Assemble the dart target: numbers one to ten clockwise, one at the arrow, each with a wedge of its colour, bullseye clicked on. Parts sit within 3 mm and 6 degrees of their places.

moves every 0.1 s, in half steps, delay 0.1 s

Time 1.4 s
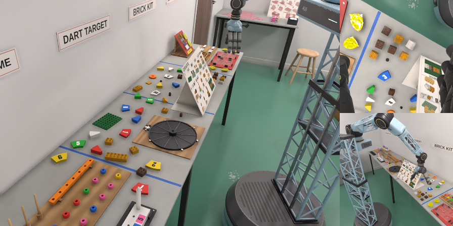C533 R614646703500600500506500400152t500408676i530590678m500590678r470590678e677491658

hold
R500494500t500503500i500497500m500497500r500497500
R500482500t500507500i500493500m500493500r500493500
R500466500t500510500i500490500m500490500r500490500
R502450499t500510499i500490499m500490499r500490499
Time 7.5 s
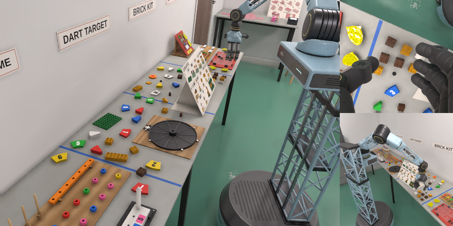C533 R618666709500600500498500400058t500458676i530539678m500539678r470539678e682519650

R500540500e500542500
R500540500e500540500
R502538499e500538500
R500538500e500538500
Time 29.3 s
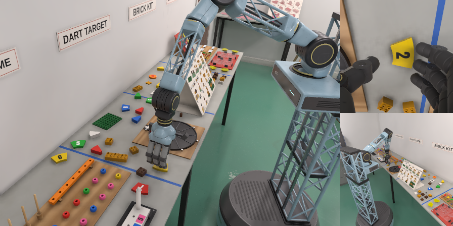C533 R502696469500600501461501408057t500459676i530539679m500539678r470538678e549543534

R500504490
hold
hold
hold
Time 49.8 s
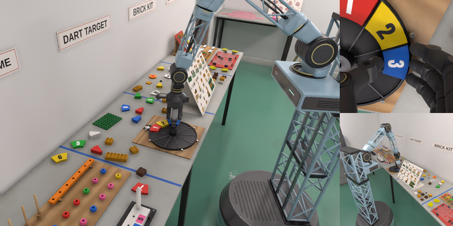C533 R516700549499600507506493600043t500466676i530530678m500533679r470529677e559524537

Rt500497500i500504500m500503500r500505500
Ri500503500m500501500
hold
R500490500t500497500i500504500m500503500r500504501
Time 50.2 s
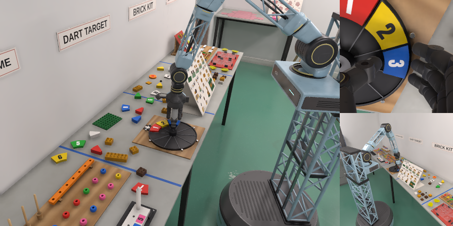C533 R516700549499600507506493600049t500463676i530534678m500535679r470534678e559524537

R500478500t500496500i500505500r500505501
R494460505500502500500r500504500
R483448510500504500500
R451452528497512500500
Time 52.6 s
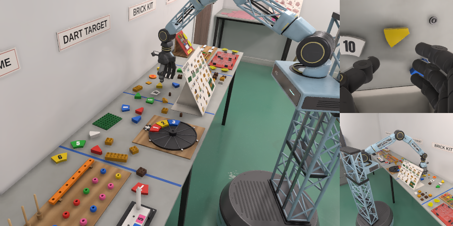C533 R505689660501600502548498588056t500459676i530539678m500538679r470539678e571542604

R519502627501508502500
R519504627501508502500
R518508623500506500500
R516518607500506500500
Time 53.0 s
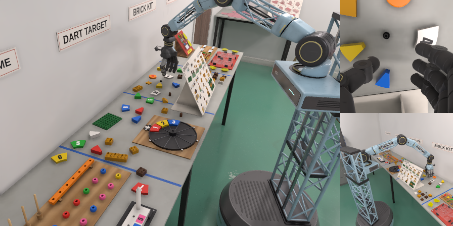C533 R509689686501600501552499585056t500459676i530539678m500538679r470539678e576553617

R513530585501506502500
R507532550
R503530520
R500518503
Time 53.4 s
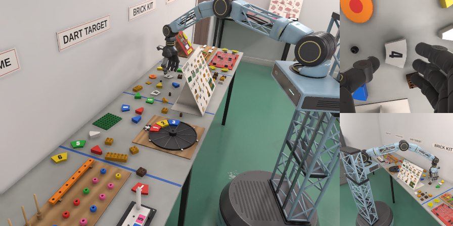C533 R511695701501600501555499584056t500459676i530539678m500538679r470539678e579569625

hold
hold
hold
hold
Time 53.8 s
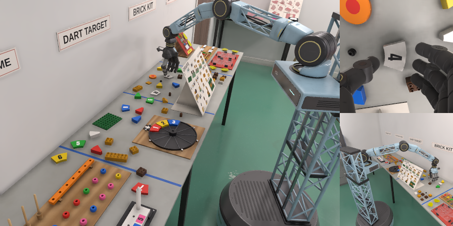C533 R511696701501600501555499584056t500459676i530539678m500538679r470539678e579571625

R502510499
R503520498
R503532498
R502534499498500501500
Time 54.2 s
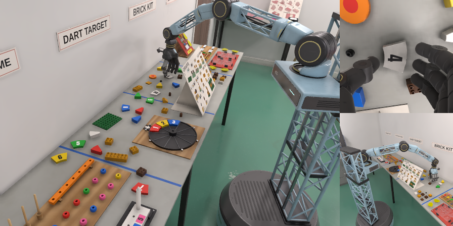C533 R512699701501600501555499584056t500459676i530539678m500538679r470539678e579572625

R502530499
R500520500
hold
Rm500501500
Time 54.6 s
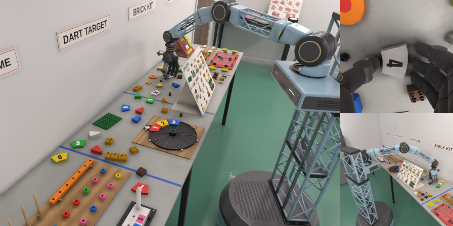C533 R512704701500600501555499584055t500459676i530539678m500538678r470539678e579576626

Rm500501500
Rt500504500i500497500m500496500r500497500
Rt500507500i500493500m500493500r500493500
Rt500510500i500490500m500489500r500490500
Rt500507500i500493500m500494500r500494500
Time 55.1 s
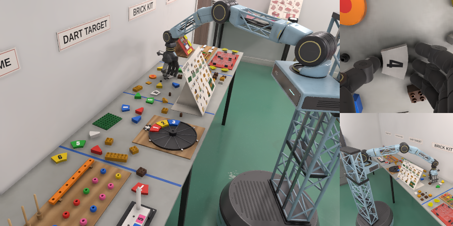C533 R511704701500600501555499584052t500461676i530537678m500536678r470536678e578576626

Rt500504499i500499500m500498500r500499500
Rt500505499i500499500m500498500r500499500
hold
Rt500505499i500498500m500497500r500498500
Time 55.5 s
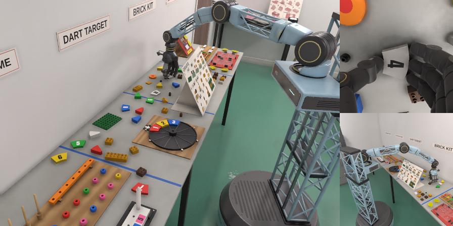C533 R511704701500600501555499584041t500467676i530531678m500531678r470531678e579576626

hold
Rt500505499
Rm500496499r500499500
R502502499
R502492499
R502478499
R499452498
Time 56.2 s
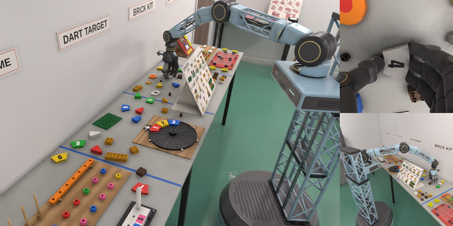C533 R512703700500600501555499584040t500468676i530529678m500531678r470529678e579576626

R496436491
R490432465502498499500
R483440436500496497500
R473460403500496497500e483422453
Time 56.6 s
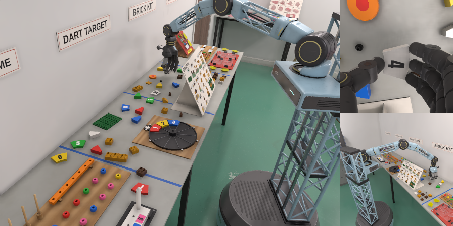C533 R510691696500600501554499584040t500468676i530529678m500531678r470529678e579565624

R471482382500494500500
R469496374500494500500
R470498371500492500500
R470500368500492497500
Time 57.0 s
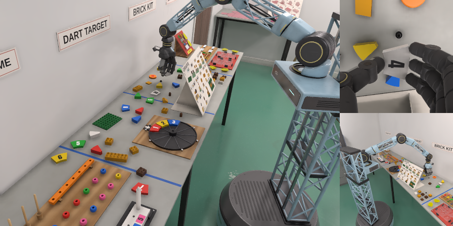C533 R504687673500600502551498586040t500468676i530529678m500531678r470529678e575550613

R471502370500492497500
R471502370499494498500
R471500370500494500500e477468438
R474500370500494500500
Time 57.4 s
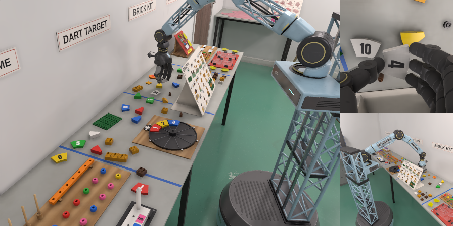C533 R498688647501600502547498588040t500468676i530529678m500531678r470529678e568541599

R474500370500494500500
R479502369500494500500
R482500367
R489500367500498497500
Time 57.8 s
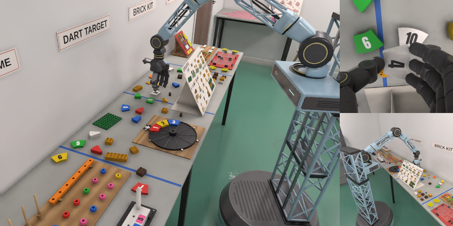C533 R493688620500600503543497590040t500468676i530529678m500531678r470529678e564535584

R493496369e485474422
R500498368502502499500e489474424
R509496370500504500500e494472420
R519496370500506500500e497470415
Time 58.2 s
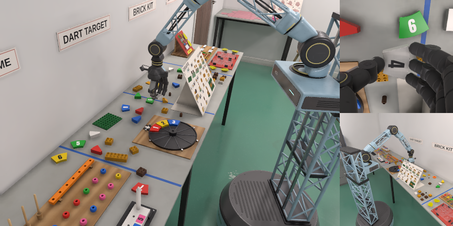C533 R492688594501600504543496590040t500468676i530529678m500531678r470529678e560530568

R533496372500508500500e502468414
R551498381502510499500e510464419
R570500389500512497500
R587500402500516497500
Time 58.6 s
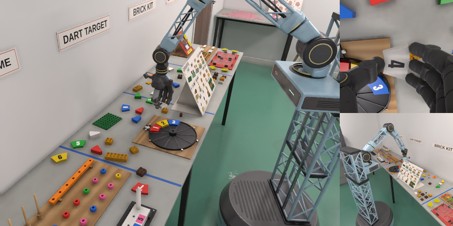C533 R500687568501600505549496587040t500468676i530529678m500531678r470529678e561523551

R598502414500518500500
R605506423500518500500
R602512430500518497500
R585528443500514497500
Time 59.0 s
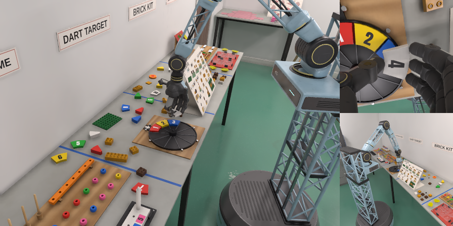C533 R519688551501600504559496581040t500468676i530529678m500531678r470529678e565515537

R560540456500510497500
R531540478
R510528493
R502514499
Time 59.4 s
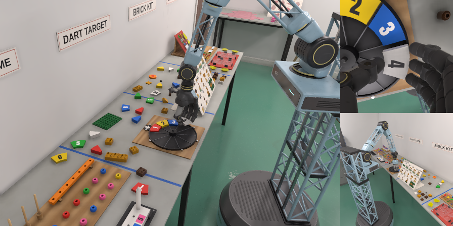C533 R530695543503600505564495577040t500468676i530529678m500531678r470529678e564516530

hold
R500500500
hold
hold
R498502501500500503500
